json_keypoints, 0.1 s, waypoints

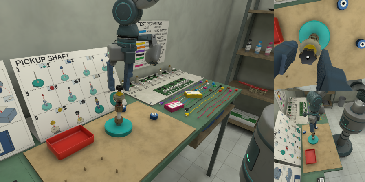R 610 118 987, 1 0 -100, -62 -79 -1, 38. Base. Camera 283 630 1248, 43 -80 -41, -87 -50 6
{"arm": {"points": [609.2, 117.9, 1107.2, 628.4, 140.8, 987.5, 592.5, 95.2, 987.0]}, "base": [0.0, 0.0, 0.000]}

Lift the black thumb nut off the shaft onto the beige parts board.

{"arm": {"points": [603.4, 129.6, 1106.6, 632.4, 135.0, 986.7, 575.2, 124.9, 986.6]}, "base": [1.0, 0.7, 0.000]}
